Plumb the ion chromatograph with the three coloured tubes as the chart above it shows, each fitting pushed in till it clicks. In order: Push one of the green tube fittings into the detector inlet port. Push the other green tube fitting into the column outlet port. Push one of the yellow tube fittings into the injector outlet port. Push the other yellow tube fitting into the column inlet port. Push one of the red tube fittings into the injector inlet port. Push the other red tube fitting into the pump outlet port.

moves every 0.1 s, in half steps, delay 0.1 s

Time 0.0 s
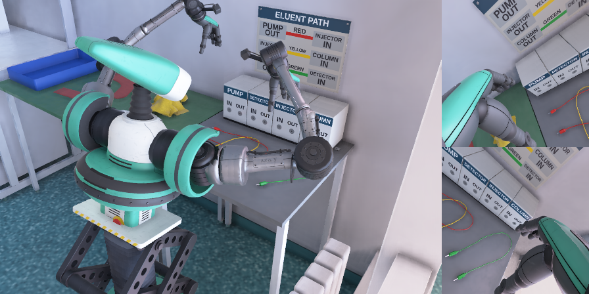C531 R552630546500600501555499584096t515488623i521606624m504606625r487607622l472604602e563628457 L493611627499600500446500416096t515512623i521394624m504394625r487393622l472396602e410608596

hold
Lm500502500
Li498500500m500519499r500511501l500502501
Li496500500m500544485r500542494l502524507
Li495500500m501554462r502563467l506554496
Lm502540457r503550448l507560468
Li498500500m502517470l505537455
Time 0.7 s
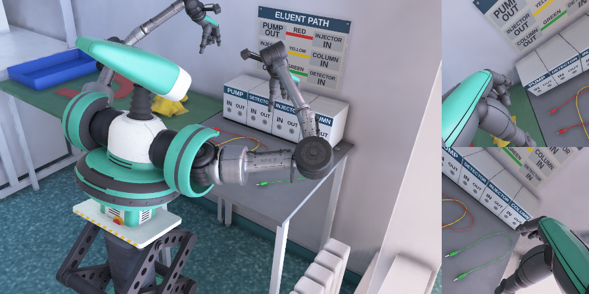C531 R552630546500600501555499584096t515488623i521606624m504606625r487607622l472604602e563628457 L494611627500600500446500416076t515512623i517395624m505448598r488451601l476439605e410608596

Lm501504488l501510466
Lm500501494l500500486
Lm500500495r500499495l500499494
B500499495
B500497483
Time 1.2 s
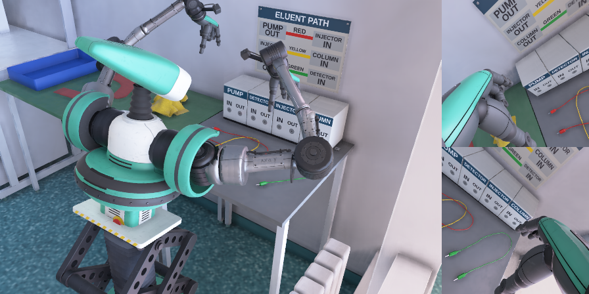C531 R552630546500600501555499584096t515488623i521606624m504606625r487607622l472604602e563628457 L494611627500600500446500416072t515512623i515394624m506457575r490460568l479461561e410608596

B500495468
B500493453
R503500496 B500491441
B500489432
B500488429
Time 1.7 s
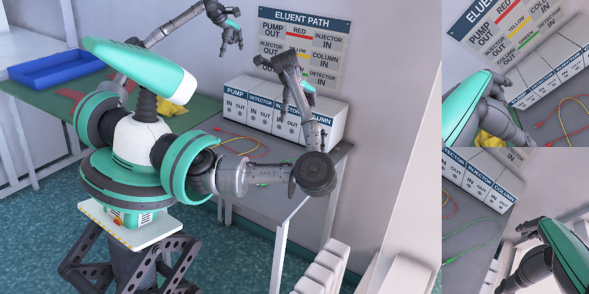C531 R563630525500600501567500574096t515488623i521606624m504606625r487607622l472604602e560628439 L518611614500600500433500425072t515512623i515394624m506456574r490460566l479461560e427608597

L499498498 B500489430
B500490435
B500491444
B500493458
B500496474
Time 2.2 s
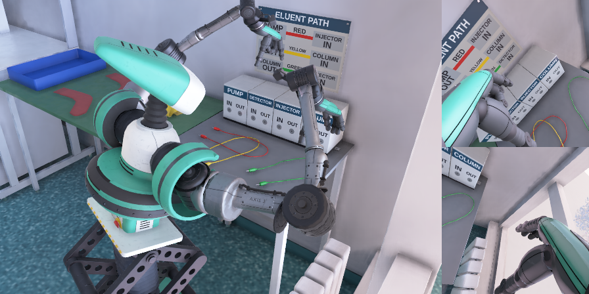C531 R573630492500600501582499557096t515488623i521606624m504606625r487607622l472604602e550628408 L549611589499600500418500443072t515512623i515394624m506456574r490460566l479461560e458608592

hold
hold
hold
hold
hold
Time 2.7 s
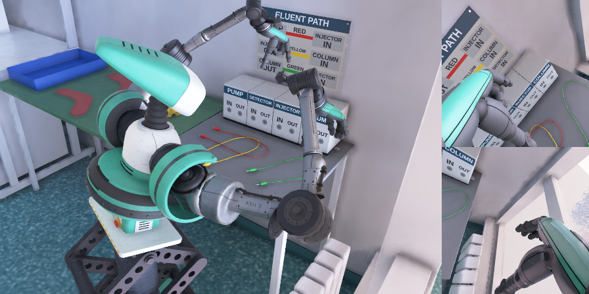C531 R573630488500600501584500554096t515488623i521606624m504606625r487607622l472604602e547628402 L553611585500600500416500445072t515512623i515394624m506456574r490460566l479461560e463608590

hold
hold
hold
L497516499499506498500t500496501i500503501
L495536496497516499500t500491502i500509502
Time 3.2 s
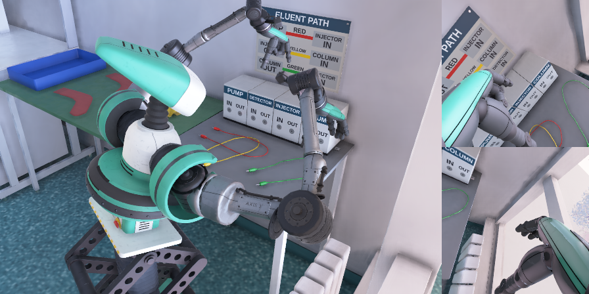C531 R573630488500600501584500554096t515488623i521606624m504606625r487607622l472604602e547628402 L553611585500600500416500445072t515512623i515395624m506456574r490460566l479461560e463608590

L494568492495534498500t500489501i500511501
L491596491494550497500t500488500i500512499
L490614489491560496500t500490495i500511492e453582552
L489620488489566497500t500490490i500512485e454580542
L488624486488568499500t501488483i501511484
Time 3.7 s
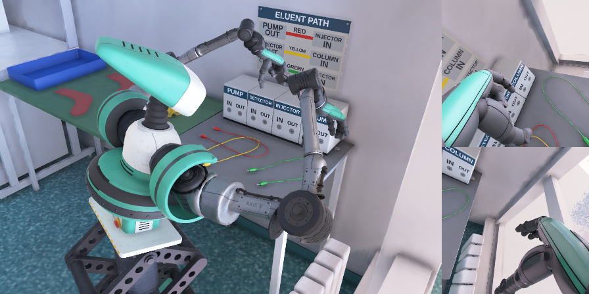C531 R573630488500600501584500554096t515488623i521606624m504606625r487607622l472604602e547628402 L551634582501600495402500482044t515494622i515414621m506456574r490460566l479461560e456623601

L488624486489566501500t500490486i501510490
L491626487489566501500t500489492i501511497
L491626487489566501500t501490498i501505500
L491626487490566503500t501495499i501505500e509564495
L492624484491566505500i500503500e525554487
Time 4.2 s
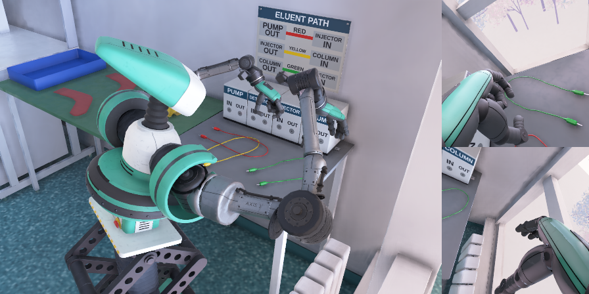C531 R573630488500600501584500554096t515488623i521606624m504606625r487607622l472604602e547628402 L547666578494599487409500542019t517477607i517429608m506456574r490460566l479461560e451643605

L491624482492566506500e537552481
L490622480492566506500t500499500e547550473
L483616473494564505500t499500500i501502499e547546469
L477600465497558506500t500495499i501506498m500500498r500500498l500500498e541536470
L475568466498542505500t500499500i500501500m500500501r499500500l501500500
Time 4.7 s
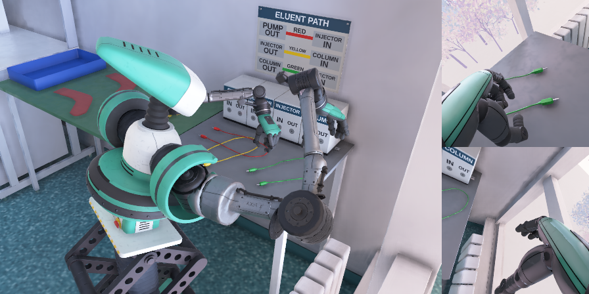C531 R574630488500600501584500554096t515488623i521606624m504606625r487607622l472604602e547628402 L544697573480597487448500585016t517476606i518433607m506457574r490460566l479461560e460656600

L481538472499524503500t501496499i500503499m500500499r500500499l500500499
L490514485500512500500t500500501i499497501m500500501r500500501l500500501
L495504494500504500500
hold
L500498500i500499500
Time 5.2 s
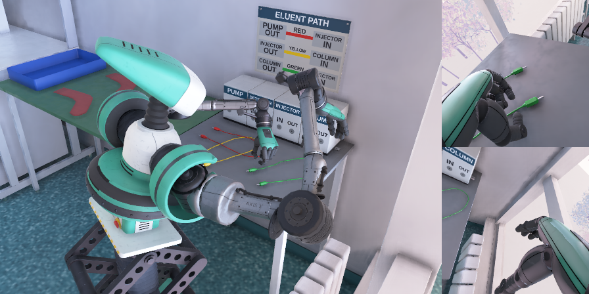C531 R573630488500600501584500554096t515488623i521606624m504606625r487607622l472604602e547628402 L540705568476597490463500593013t517473607i517433608m506457574r490460566l478461560e464660597

L500500500
L492508493
L484518486
L477530482500502500500
L477538482
L485536488
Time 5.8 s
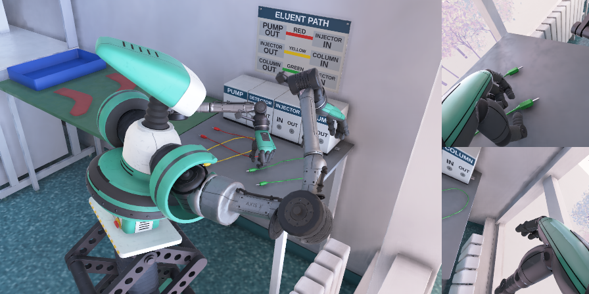C531 R573630488500600501584500554096t515488623i521606624m504606625r487607622l472604602e547628402 L537709565476597491463500593014t517474607i517433608m506457574r490460566l478461560e461662598

L493526495
L499512498
hold
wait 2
L502500499t500495500i500505500
L501496497
